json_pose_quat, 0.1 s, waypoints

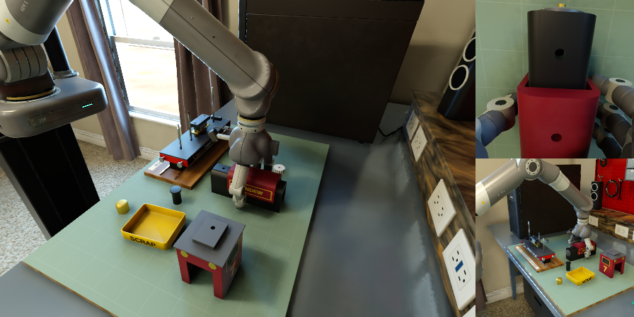R 703 157 39, 0 0 -100, -16 99 0, 75, tips 0 -50 176, 30 48 178, 0 48 178, -30 48 178. Base. Camera 938 -273 456, -44 71 -55, 84 54 2
{"arm": {"position": [0.703, 0.157, 0.039], "rotation": [0.000, 0.080, -0.997, 0.001], "gripper": 0.075, "thumb": [0.000, -0.050, 0.176], "index": [0.030, 0.048, 0.178], "middle": [0.000, 0.048, 0.178], "ring": [-0.030, 0.048, 0.178]}, "base": [0.000, 0.000, 0.000]}

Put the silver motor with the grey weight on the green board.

{"arm": {"position": [0.703, 0.157, 0.049], "gripper": 0.076, "thumb": [0.000, -0.051, 0.176], "index": [0.030, 0.049, 0.178], "middle": [0.000, 0.049, 0.178], "ring": [-0.030, 0.049, 0.178]}}
